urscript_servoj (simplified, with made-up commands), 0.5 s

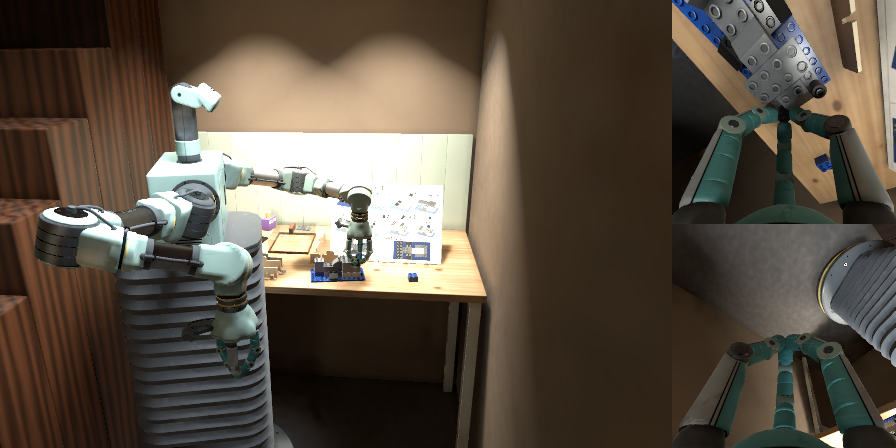R joints 67 124 -82 134 -114 86 84, 149 -519 169, 1 -1 -100, 14 99 0, 0, tips 0 -6 146, 7 6 146, -6 6 147. L joints 70 35 -76 90 -143 112 92, 534 200 71, 0 0 -100, 24 97 0, 10, tips 0 15 147, 13 -8 147, -8 -4 145. Torso joints 408. Base. Camera 226 -1427 810, 13 93 -34, 99 -14 -1
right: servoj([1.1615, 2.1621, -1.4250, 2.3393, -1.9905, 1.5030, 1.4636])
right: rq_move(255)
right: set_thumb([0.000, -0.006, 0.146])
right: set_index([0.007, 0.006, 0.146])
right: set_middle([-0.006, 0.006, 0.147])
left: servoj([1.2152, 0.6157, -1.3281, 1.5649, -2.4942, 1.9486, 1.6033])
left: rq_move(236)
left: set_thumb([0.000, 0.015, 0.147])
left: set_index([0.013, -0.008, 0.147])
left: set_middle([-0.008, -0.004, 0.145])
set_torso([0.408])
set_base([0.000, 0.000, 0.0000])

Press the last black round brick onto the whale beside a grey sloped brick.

right: servoj([1.1613, 2.1616, -1.4251, 2.3384, -1.9902, 1.5030, 1.4631])
right: set_thumb([0.000, -0.002, 0.145])
right: set_index([0.002, 0.004, 0.144])
right: set_middle([-0.001, 0.003, 0.145])
left: servoj([1.2165, 0.6068, -1.3296, 1.5570, -2.4949, 1.9491, 1.6051])
left: rq_move(255)
left: set_thumb([0.000, 0.010, 0.145])
left: set_index([0.008, -0.002, 0.144])
left: set_middle([-0.007, -0.004, 0.144])
set_base([0.000, 0.000, -0.0004])
